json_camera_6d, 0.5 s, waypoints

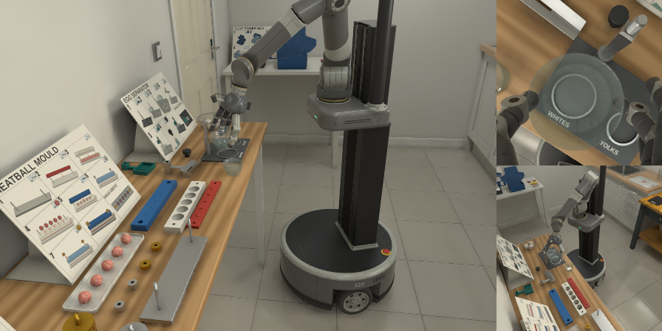R -89 -119 1594, -28 91 32, -36 -41 84, 100, tips 0 -67 176, 30 94 176, 0 56 178, -30 94 176. Base. Camera 1556, -5 -89 -45
{"arm": {"position": [-0.089, -0.119, 1.594], "rotation": [-0.892, -0.117, -0.436, -0.357, -0.408, 0.840], "gripper": 0.100, "thumb": [0.000, -0.067, 0.176], "index": [0.030, 0.094, 0.176], "middle": [0.000, 0.056, 0.178], "ring": [-0.030, 0.094, 0.176]}, "base": [0.000, 0.000, 0.000]}

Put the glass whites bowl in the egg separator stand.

{"arm": {"position": [-0.083, -0.101, 1.601], "rotation": [-0.892, -0.119, -0.435, -0.356, -0.408, 0.841], "gripper": 0.084, "thumb": [0.000, -0.054, 0.177], "index": [0.030, 0.094, 0.177], "middle": [0.000, 0.038, 0.177], "ring": [-0.030, 0.094, 0.177]}, "base": [0.000, 0.000, 0.000]}
